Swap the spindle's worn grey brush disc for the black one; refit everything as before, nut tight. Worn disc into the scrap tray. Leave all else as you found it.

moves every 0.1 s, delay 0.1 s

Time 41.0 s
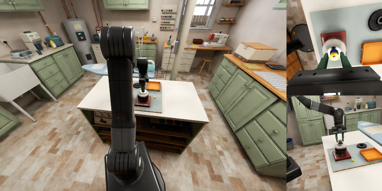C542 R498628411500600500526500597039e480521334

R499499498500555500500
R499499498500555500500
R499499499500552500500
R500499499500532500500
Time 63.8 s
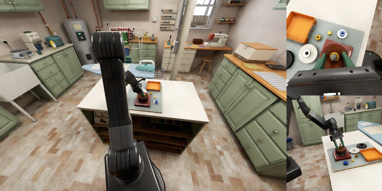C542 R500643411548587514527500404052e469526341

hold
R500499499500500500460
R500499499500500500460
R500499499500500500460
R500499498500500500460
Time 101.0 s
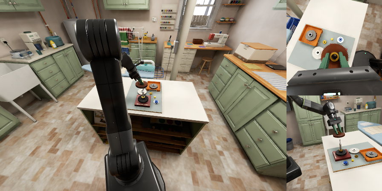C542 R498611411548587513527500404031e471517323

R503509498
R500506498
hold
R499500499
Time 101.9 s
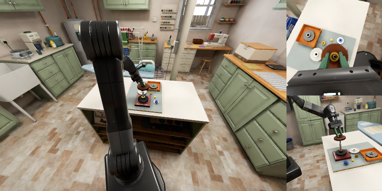C542 R500617411548587513527500404031e471518326

R500529499
R500532499500499500500
R500532499
R500530499
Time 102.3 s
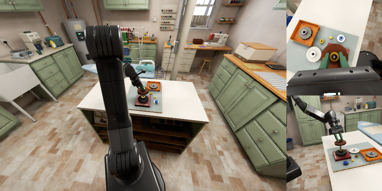C542 R500629411548587513527500404031e470521333

R500528499
R500520499
R500512498
R500506499
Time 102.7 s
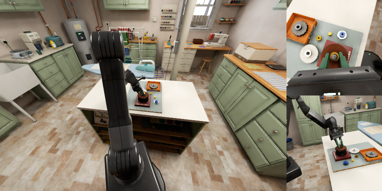C542 R500642411548587513528500404031e470525340

R500502499500500500521
R500500499
hold
hold
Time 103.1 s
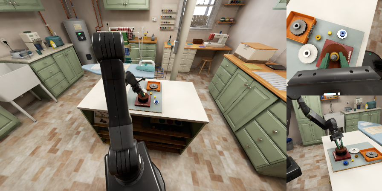C542 R500643411548587514528500404037e469526341

hold
hold
R500493499
R500485499
R499474498
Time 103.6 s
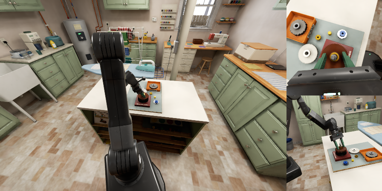C542 R500643411548587513528500404052e470526340

R499465499
R500460499
R500461500
R500465504
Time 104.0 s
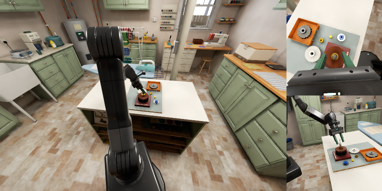C542 R500629411548587514528500404052e471521332

R499471511
R498484524
R497497536500501500500
R497510544
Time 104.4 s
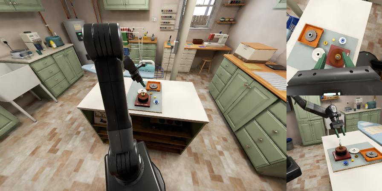C542 R499617417548587514528500404052e471520331

R496519546
R496530541
R497538534
R499545524
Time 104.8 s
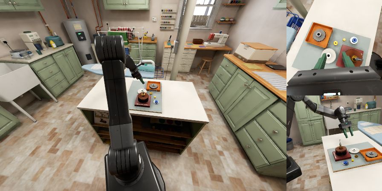C542 R498625436548587513527499404052e469531348

R499548516
R499544508501500500500
R499537503
R500525500
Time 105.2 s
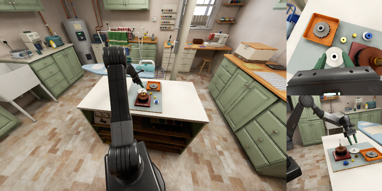C542 R497645444548587513527500404052e467543361

R500515499
R500507499
R500503499
hold
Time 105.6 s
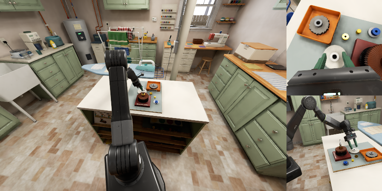C542 R497653445548587513527500404052e467547364

hold
hold
R499504499
R499510499
R500511499
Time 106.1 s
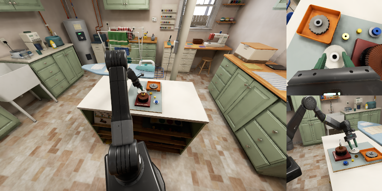C542 R497654445548587513527500404052e467547365

R500508499
R500505499
R500503499
hold
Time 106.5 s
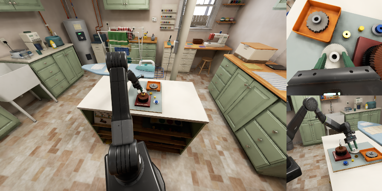C542 R497659445548587513527500404052e466549366

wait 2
R500499499500500500460
R500499499500500500460
R500499499500500500460
R500499499500500500460
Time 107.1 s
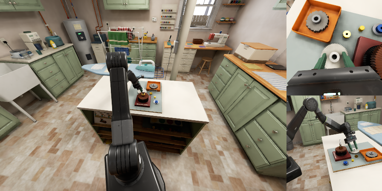C542 R497659445548587513527500404048e466550367

R499499499500500500469
hold
R500496499
R500491499
R500480499
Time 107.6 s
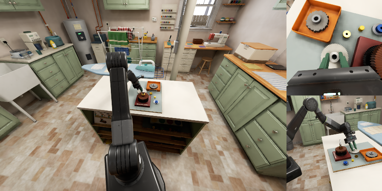C542 R497659445548587513527500404030e466549366

R500468499
R500457497
R500451494
R500449491
